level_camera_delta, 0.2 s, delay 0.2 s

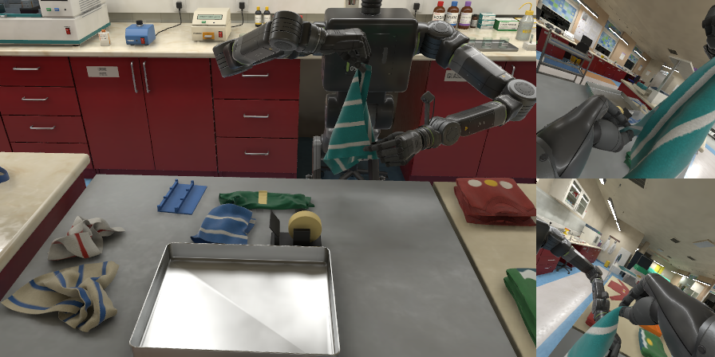R 234 329 1105, 57 81 16, 82 -58 -1, 0, tips 14 42 125, 18 52 126, 7 45 63, -10 43 56, -22 42 51. L 260 535 1065, -95 28 16, 22 20 95, 0, tips 16 -40 123, 17 -54 124, 7 -44 71, -10 -41 63, -21 -40 57. Base. Camera 1520, 0 51 86, 100 0 0

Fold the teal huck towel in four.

R500500500t503516494i502484493m500500500r500500500l500500500 L500500500t501491497i501510496m500500495r500500495l500500497 B500500500
